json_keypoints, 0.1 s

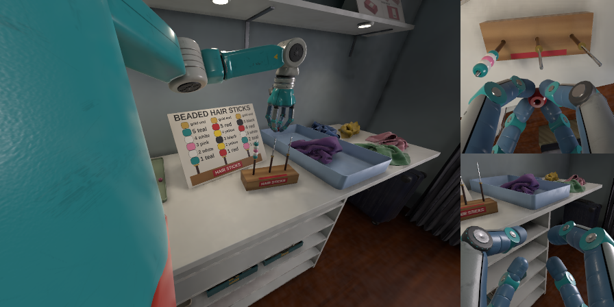R 320 -30 147, 85 53 0, 38 -61 -70, 30, tips 0 -22 123, 22 0 123, 0 21 123, -22 0 123. L 531 424 237, 0 1 -100, 93 36 0, 11, tips 0 12 124, 12 0 123, 0 -13 123, -13 0 123. Base. Head 58 28. Camera 124 77 406, 47 75 -47, 85 -53 0
{"right": {"points": [218.2, -93.6, 147.1, 310.2, -14.5, 163.9, 329.0, -44.6, 129.3], "thumb": [0.0, -21.7, 123.1], "index": [21.5, 0.0, 123.0], "middle": [0.0, 21.2, 123.2], "ring": [-21.5, 0.0, 123.0]}, "left": {"points": [531.4, 422.7, 356.6, 545.9, 429.5, 236.6, 516.6, 418.2, 236.5], "thumb": [0.0, 11.8, 123.6], "index": [11.9, 0.0, 123.4], "middle": [0.0, -13.0, 123.4], "ring": [-13.3, 0.0, 123.2]}, "base": [0.0, 0.0, 0.000], "head": [1.013, 0.488]}

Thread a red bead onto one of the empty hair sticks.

{"right": {"points": [218.3, -93.5, 147.1, 310.4, -14.4, 163.7, 329.2, -44.4, 129.2], "thumb": [0.0, -21.8, 122.8], "index": [21.3, 0.0, 123.2], "middle": [0.0, 21.5, 123.3], "ring": [-21.3, 0.0, 123.2]}, "left": {"points": [540.0, 431.9, 337.2, 549.3, 436.6, 217.2, 530.6, 429.4, 217.2], "thumb": [0.0, 6.2, 120.8], "index": [4.8, -1.0, 120.3], "middle": [-1.0, -4.1, 119.0], "ring": [-6.4, -1.0, 120.2]}, "base": [0.1, 0.0, 0.000]}
